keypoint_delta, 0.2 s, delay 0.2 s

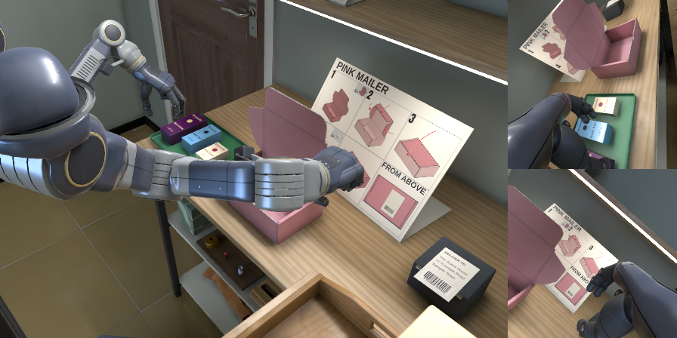R 140 535 596, 25 92 30, 60 -39 70, 43, tips 15 18 124, 23 76 125, 6 76 125, -10 40 66, -21 39 59. L -252 643 1030, 2 100 0, -99 2 16, 62, tips 15 -8 124, 24 -85 126, 6 -85 125, -10 -40 66, -21 -39 59. Base. Camera 789, 0 63 77, 100 1 0

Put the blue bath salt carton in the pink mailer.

R489546478536492514504474535t500499500i500501500m500500500r500500500l500500500 L522532491546495570515494514t500500500i500501500m500500500r500500500l500500500
